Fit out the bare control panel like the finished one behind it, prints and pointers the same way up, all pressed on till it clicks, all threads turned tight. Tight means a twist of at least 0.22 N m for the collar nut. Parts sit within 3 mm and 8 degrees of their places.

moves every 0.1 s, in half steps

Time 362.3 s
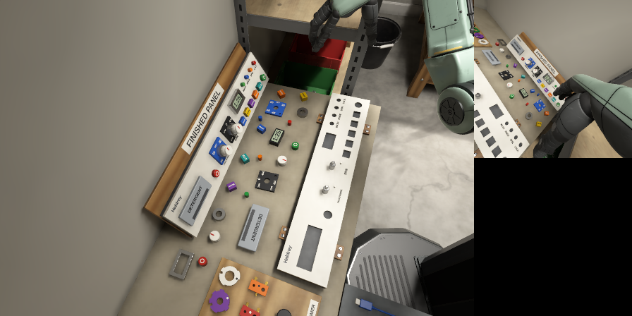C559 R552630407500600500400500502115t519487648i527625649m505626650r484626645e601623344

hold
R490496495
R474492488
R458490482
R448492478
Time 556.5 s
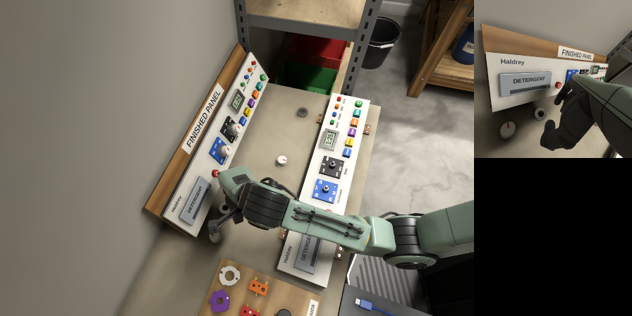C559 R474682324485599496471500596025t522525629i522586630m508552590r487548580e570668290

R486504504499536503500t500501499i500501500m500501500r499500500
R488508503500534504500i500502500m500500501r500500501
R487514501500532504500
R488526503500530504500
R489534502500526504500
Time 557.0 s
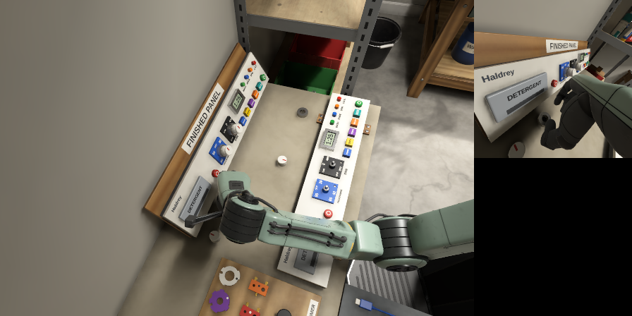C559 R470686325480598501504500600023t522527628i523585630m508552590r487548580e563664289

R494540502499516503500
R498538501500508500500
R500528500
R500514500
R500506500
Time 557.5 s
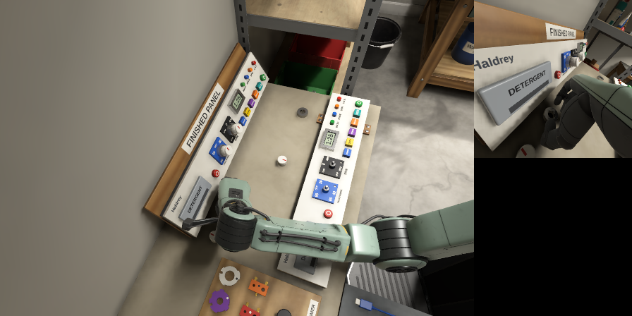C559 R469694325480598503512500599023t522527628i523585630m508552590r487549580e563664288

hold
hold
hold
R500508500501500502500
R500518500
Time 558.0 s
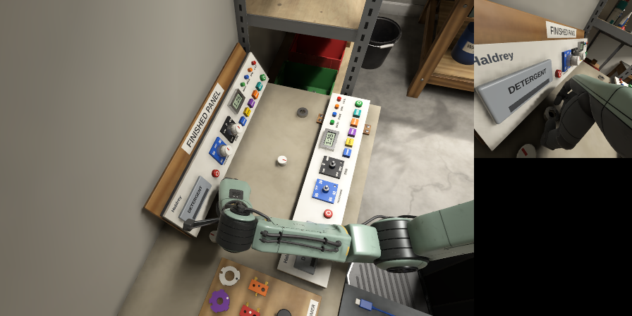C559 R469695325479598503512500599023t522527628i523585630m508552590r487549580e563664288

R500518500
R500512500t500501500i500499500
Rt500504500i500496500
Rt500504500
Rt500504500i500496500
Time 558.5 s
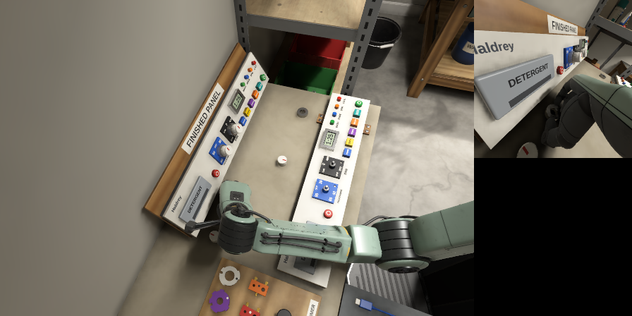C559 R469698325479598503512499599019t522529628i523583630m508552590r487549580e564665288

Rt500498500i500500501
Rt500500499i500498499m500500498r500500499
Rt501503499i501496498m500499496r500500496
hold
Rt501505499i501496499m500500496r500500496
R500496500i501495499m500500496r500500497
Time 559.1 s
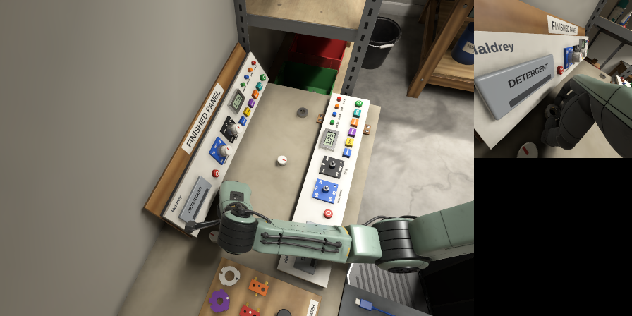C559 R469698325479598503512499599017t523530628i523581630m508551586r487549576e564665288

R500488500t500504499m500500496r500500497
R503470501m500500496r500500497
R510452501500496500500t499505499i500495499m500500496r500501497
R530442502500484500500m500500496r500501497
R551442506499474498500
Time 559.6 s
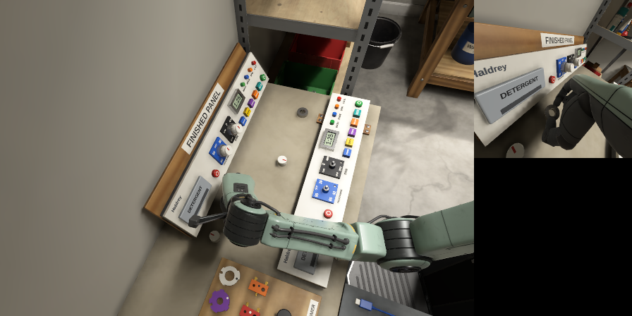C559 R473687326479598501504499600016t522531629i523580630m508552578r487550570e566666289

R566454508500464500500t501505498m500501498r500501497
R575470510500458500500
R585484510499454498500
R593490512499450498500t500505498m500502498r499502499
R597494512500448500500
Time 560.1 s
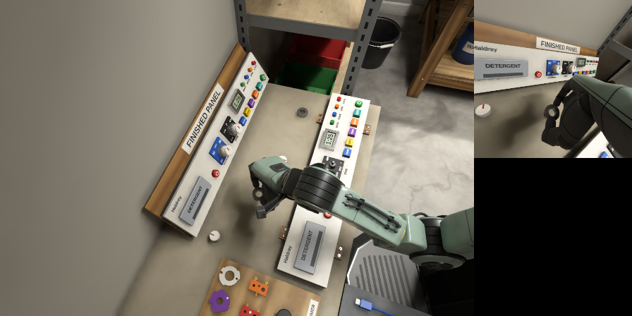C559 R496680328480598492461500592017t523531629i523580630m508554576r486552567e588675291

R595496511500450500500
R592496511500450500500
R589498510500450500500
R585498510501454497500
R581496508501456497500
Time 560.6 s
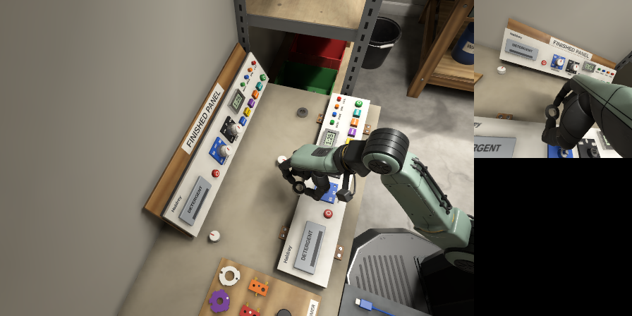C559 R522679331486598485423499564017t522531629i523580630m508554575r486552567e610680290

R576498508499456498500
R569500508499460498500
R556502507499468498500
R538508504499478498500
R520512502499488498500
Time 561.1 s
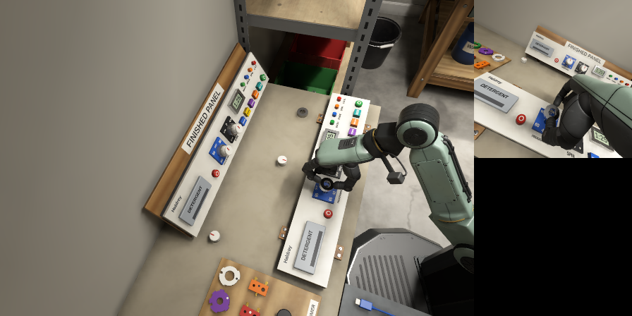C559 R537679332491598481408499538017t522531629i523580630m508554575r486552567e616680287

R507512500
R501508502
R498504501
hold
R500500500
hold
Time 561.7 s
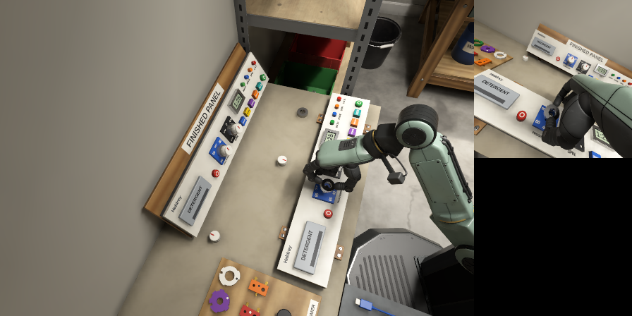C559 R538681332492598481407499538017t522531629i523580630m508554575r486552567e617680286

R498498501499500491500
R496496505493500474500
R494500506491500470500
R496510505494500483500
R500518500
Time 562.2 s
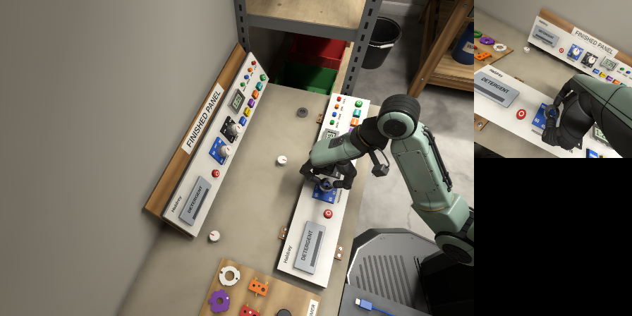C559 R537682333508597476409516537017t522531629i523580630m508554575r486552567e608679295

R503518498
R502516499
R500516500
R498514501
R500512500
